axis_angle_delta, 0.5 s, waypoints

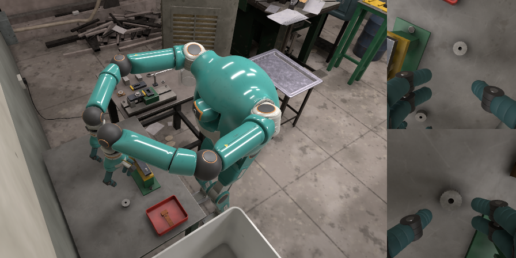R 568 -121 64, -1 -1 -100, -95 -31 1, 43, tips 0 -31 146, 12 30 146, -12 30 147. L 576 79 164, 0 -1 -100, 93 36 -1, 44, tips 0 31 145, 12 -30 147, -12 -30 146. Base. Camera 699 645 1033, -41 -53 -74, -83 56 5

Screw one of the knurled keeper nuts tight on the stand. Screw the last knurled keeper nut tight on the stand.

right position: 0.0 -0.1 -0.9; gripper: 4.3; thumb: 0.0 0.0 0.0; index: 0.0 0.0 0.0; middle: 0.0 0.0 0.0
left position: 1.1 2.4 -10.6; rotation: 0.07 -0.02 1.00 12.4; gripper: 4.4; thumb: 0.0 0.0 0.0; index: 0.0 0.0 0.0; middle: 0.0 0.0 0.0
base: 0.0 0.0 0.0
